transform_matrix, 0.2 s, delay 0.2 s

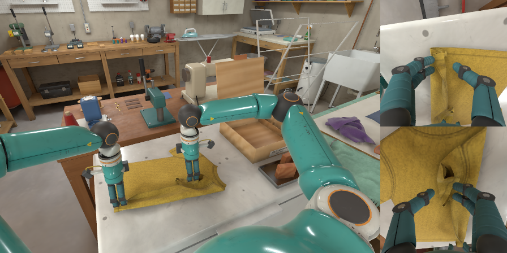R 476 -83 899, 1 -1 -100, -98 19 -2, 35, tips 0 -27 146, 12 25 147, -12 25 146. L 479 160 893, -2 0 -100, 99 -17 -2, 35, tips 0 26 145, 12 -25 146, -12 -25 147. Base. Camera -8 133 1424, 77 -35 -53, -41 -91 0
right matrix: -0.185 -0.983 0.014 0.476 -0.983 0.185 -0.005 -0.083 0.003 -0.015 -1.000 0.899; gripper: 0.035; thumb: 0.000 -0.027 0.146; index: 0.012 0.025 0.147; middle: -0.012 0.025 0.146
left matrix: 0.171 0.985 -0.015 0.479 0.985 -0.171 0.001 0.160 -0.002 -0.015 -1.000 0.893; gripper: 0.035; thumb: 0.000 0.026 0.145; index: 0.012 -0.025 0.146; middle: -0.012 -0.025 0.147
base: 0.000 0.000 0.000

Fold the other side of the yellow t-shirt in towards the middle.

right matrix: -0.186 -0.975 0.120 0.463 -0.983 0.184 -0.028 -0.085 0.005 -0.123 -0.992 0.899; thumb: 0.000 -0.027 0.145
left matrix: 0.172 0.982 0.078 0.474 0.985 -0.171 -0.017 0.156 -0.003 0.080 -0.997 0.893
